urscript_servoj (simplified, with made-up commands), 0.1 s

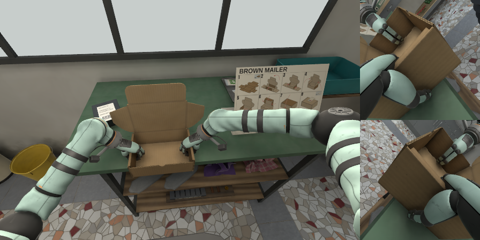R joints 71 50 -87 91 122 -43 -40, 454 -89 854, 0 0 -100, 0 100 0, 7, tips 13 28 105, 18 46 104, 4 48 104. L joints 33 28 -21 91 101 -104 -24, 453 133 853, -1 0 -100, -1 100 0, 7, tips 13 -29 103, 14 -48 103, 3 -49 103. Torso joints 283. Base. Head -6 41. Camera 117 -8 1413, 69 -8 -72, -11 -99 1
right: servoj([1.2461, 0.8696, -1.5174, 1.5920, 2.1220, -0.7587, -0.7067])
right: rq_move(234)
right: set_thumb([0.013, 0.028, 0.105])
right: set_index([0.018, 0.046, 0.104])
right: set_middle([0.004, 0.048, 0.104])
left: servoj([0.5732, 0.4898, -0.3693, 1.5861, 1.7596, -1.8072, -0.4195])
left: rq_move(233)
left: set_thumb([0.013, -0.029, 0.103])
left: set_index([0.014, -0.048, 0.103])
left: set_middle([0.003, -0.049, 0.103])
set_torso([0.283])
set_base([0.000, 0.000, 0.0000])
set_head([-0.1083, 0.7223])

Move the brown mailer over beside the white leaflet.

right: servoj([1.2328, 0.8627, -1.5169, 1.5751, 2.1237, -0.7600, -0.7234])
right: rq_move(236)
right: set_thumb([0.013, 0.030, 0.104])
right: set_index([0.018, 0.048, 0.105])
right: set_middle([0.004, 0.048, 0.105])
left: servoj([0.5635, 0.4787, -0.3612, 1.5609, 1.7490, -1.7928, -0.4572])
left: rq_move(239)
left: set_thumb([0.013, -0.032, 0.102])
left: set_index([0.014, -0.049, 0.103])
left: set_middle([0.003, -0.050, 0.102])
set_base([0.000, 0.000, -0.0002])
